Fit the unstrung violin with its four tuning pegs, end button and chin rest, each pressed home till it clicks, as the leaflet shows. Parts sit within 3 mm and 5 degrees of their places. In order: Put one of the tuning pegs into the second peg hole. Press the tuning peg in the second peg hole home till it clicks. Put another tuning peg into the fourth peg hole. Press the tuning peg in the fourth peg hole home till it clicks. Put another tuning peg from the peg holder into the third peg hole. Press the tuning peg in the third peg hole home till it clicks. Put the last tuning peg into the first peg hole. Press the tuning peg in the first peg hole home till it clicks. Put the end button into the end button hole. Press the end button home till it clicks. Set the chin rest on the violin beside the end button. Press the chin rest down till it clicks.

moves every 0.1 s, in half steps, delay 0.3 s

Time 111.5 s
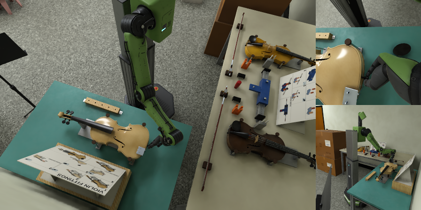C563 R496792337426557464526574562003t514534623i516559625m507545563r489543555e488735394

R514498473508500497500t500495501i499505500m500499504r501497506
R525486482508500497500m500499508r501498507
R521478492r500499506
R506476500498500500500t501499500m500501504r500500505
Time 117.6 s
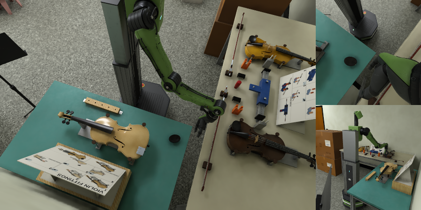C563 R565781354464559428502578562047t515504624i515589625m506543574r490541566e524727407

R500502500498502498500
R501510492494506494500
R501518484489512489500
R500522480485518485500
R498522480483522481500
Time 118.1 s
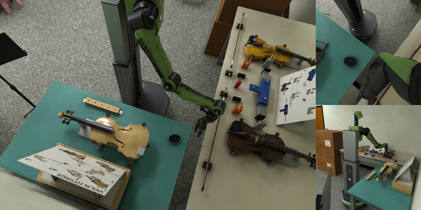C563 R565782354464559428504579562047t515504624i515589625m506543574r490541566e523728407

R495518486482526479500
R493514491482526479500
R490508497484528479500
R488506503485530481500
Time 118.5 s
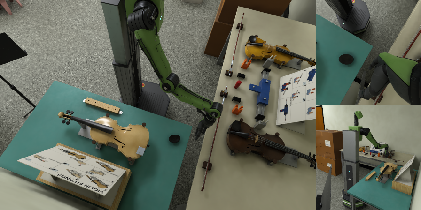C563 R564786350460555427521583551047t515504624i515589625m506543574r490541566e521729407

R485504507487530481500
R483502509487530481500
R483498509487530481500
R485498509489532481500
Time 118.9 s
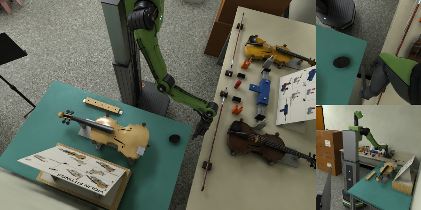C563 R562788350454554429541584537047t515504624i515589625m506543574r490541566e515732407

R487500509491532481500
R487502509491532481500
R487500507492532479500
R488502505492532479500
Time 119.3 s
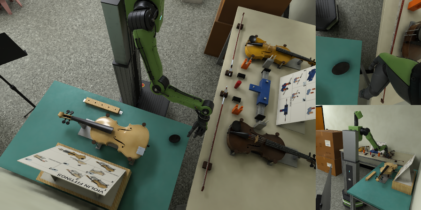C563 R558788352445556437561578516047t515504624i515589625m506543574r490541566e508735407

R488502505492530479500
R490504503492530479500
R490506503494530477500
R490506503494530477500
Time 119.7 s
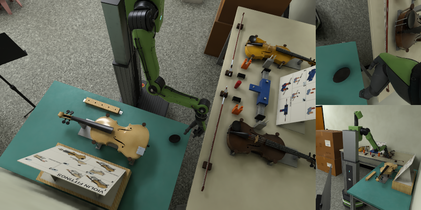C563 R555789354440561447573568496047t515504624i515589625m506543574r490541566e502737407

R490508503494530477500
R490508501496530478500
R488510501496530478500
R488510499496530478500
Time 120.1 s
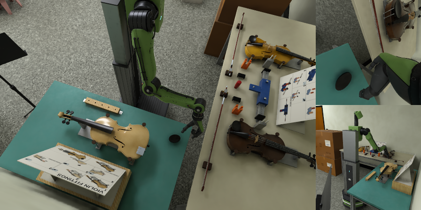C563 R553790355440567456580556478047t515504624i515589625m506543574r490541566e497738407

R488512499496530476500
R486512499496530476500
R484512499498530476500
R486512499498530476500
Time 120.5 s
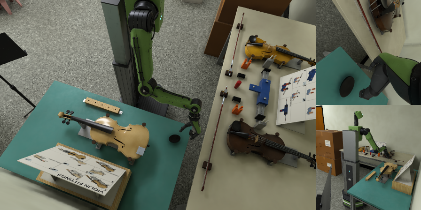C563 R551793355444577468580540456047t515504624i515589625m506543574r490541566e491738406

R486512501498530476500
R484512499498530476500
R482512499498528476500
R482510499498528476500
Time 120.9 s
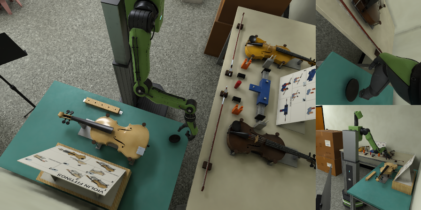C563 R548796355453586478574525438047t515504624i515589625m506543574r490541566e485738405

R482512499500530476500
R482512499500530476500
R480512498500528474500
R480512498500528474500
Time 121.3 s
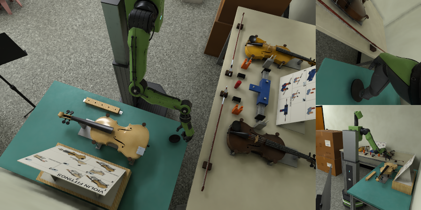C563 R545798355465593486563512423047t515504624i515589625m506543574r490541566e478738405

R478512498502528474500
R478512498502530476500
R476514498504530476500
R476516498504528474500
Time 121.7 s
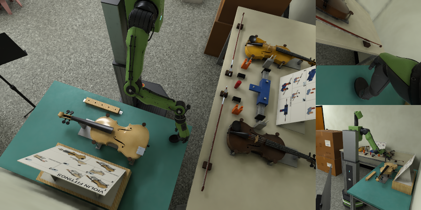C563 R542801355479597492548503413047t515504624i515589625m506543574r490541566e471736404

R476516500504526476500
R478516500506524480500
R484514499503518484500
R488510499503512490500
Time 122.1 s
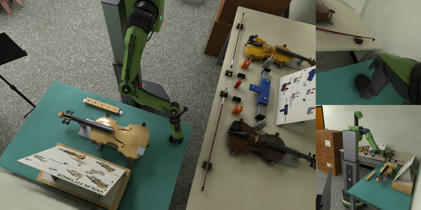C563 R537805355498600498527498404047t515504624i515589625m506543574r490541566e465734403

R494504500502506496500
R498500500500502498500
R500500500
hold
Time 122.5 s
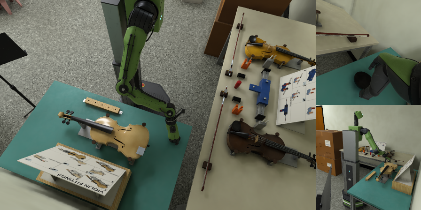C563 R534807355508600500515499401047t515504624i515589625m506543574r490541566e461733404

hold
Rt500502500i500499500
R500510502502500496500t500504500i500497500
R500520502503500492500t500508500i500492500m500500499r500500499
R498522500503500488500t500503500i500497500m500501500r500499500
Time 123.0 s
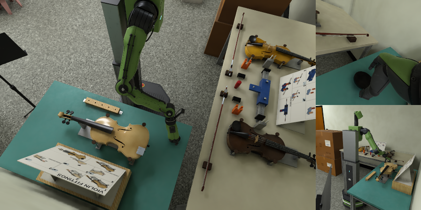C563 R534807355509600500514499401047t515504624i515589625m506543574r490541566e461733404

R498516498503500486500t500499500i500501500m500500501
R498512500503500486500t500497500i500503500m500500501r500500501
R498510500501500488500
hold
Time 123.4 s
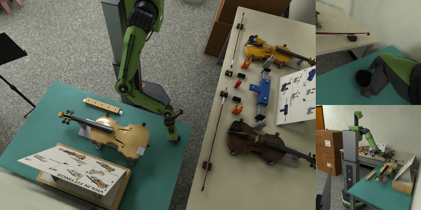C563 R534810355514599502514500401039t515510624i515584625m506544574r490540565e460734405

R498500500500500498500
hold
R500500500t500505500i500495500
hold
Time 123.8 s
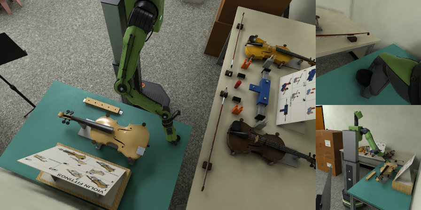C563 R534812355521598503514500401043t515507624i515586625m506544575r490540566e459733405

Rt500505500i500495500
Rt500504500i500495500
Rt500503500i500495500
Rt500503500i500495500
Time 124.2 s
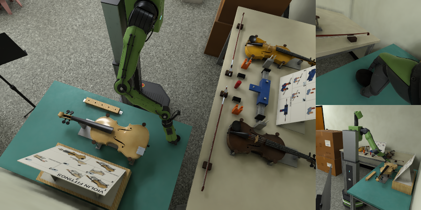C563 R534812355522598503514500401038t515510624i515583625m506544575r490540566e459733405

Rt500502500i500497500
Rt501508499i501493499m500500498r500500498
Rt501513498i502487498m500500497r500500497
Rt501514498i502486498m500500497
Rt500515498i501485498m500500497r500500497
Rt501515498m500500497r500500497
Ri501485498m500500497
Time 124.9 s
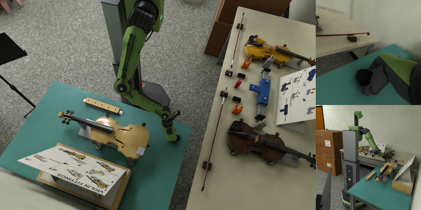C563 R534812355522598503514500401032t515514624i515578625m506544572r490540564e459733405

Rm500500497r500500497
hold
R500492500500500496500m500500497r500501497
R498480500501500488500
R494466498499498482500m500500497r500501498
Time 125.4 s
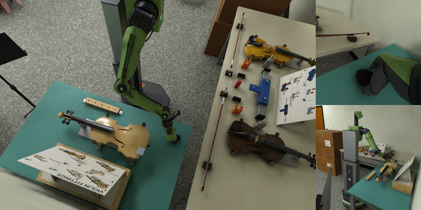C563 R534812355522598503514500401031t515514624i515578625m506544568r490540561e459733405

R488458495502496478500
R479452486502488476500m500501498r500501498
R468452471499476482500
R459456459499466488500
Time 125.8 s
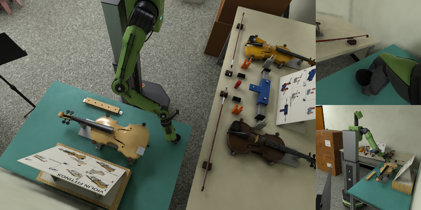C563 R534810355527596503514499401031t515514624i515578625m506544566r490541558e455730403

R456460452499462492500
R456462450500462496500
R458462451500462500500
R458460451500462502500
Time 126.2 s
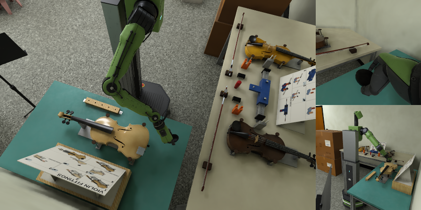C563 R528799349540591509530496405032t515514624i515578625m506545563r490542556e446714392

R456456452500460502500
R453454456502460502500
R449450458502462502500
R443448463500462504500
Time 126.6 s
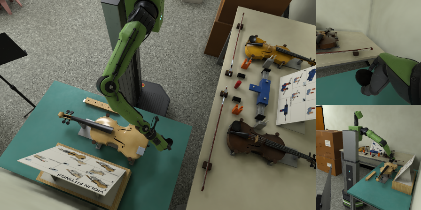C563 R520792340538591519552496415032t515514624i515578625m506545563r490542556e447697381

R434446469500462504500
R423452478498462504500
R411460489496462506500
R408474499493466508500
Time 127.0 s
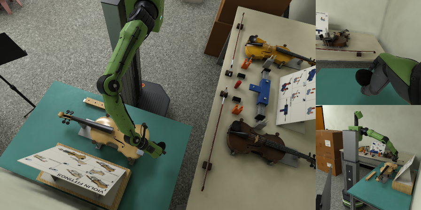C563 R508780330527591530577498436032t515514624i515578625m506545563r490542556e451688375

R415490505491472507500
R439508509489480507500
R469522510488490505500
R491522507492496503500
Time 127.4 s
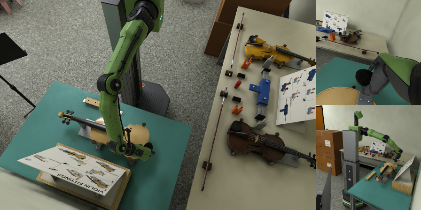C563 R490772326515593532591500458032t515514624i515578625m506545563r490542556e452684374

R500512504496500504500
R500504500
hold
hold
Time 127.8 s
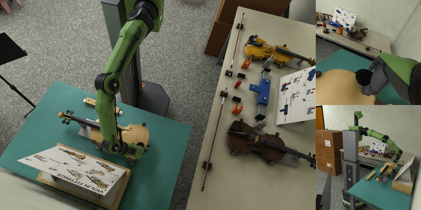C563 R481776327509596526594500467032t515514624i515578625m506545563r490542556e450685375

hold
R502502500498502500500
R502506498496502498500
R502508500496502500500
R500508500496500502500
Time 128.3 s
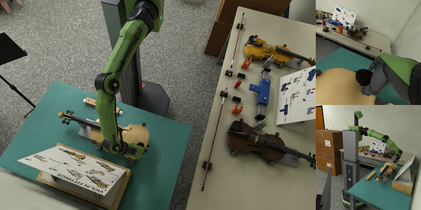C563 R481776327508596526594501467032t515514624i515578625m506545563r490542556e450685375

R500508502496500502500
R500506502
R502506502498500500500
R502504500496500500500
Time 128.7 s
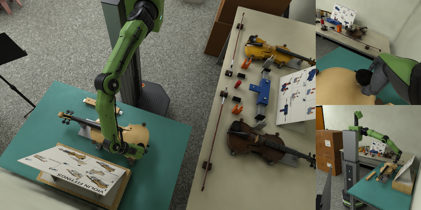C563 R481778327508597523594500466032t515514624i515578625m506545563r490542556e449685376

R500504500
R500504500498500502500
hold
hold
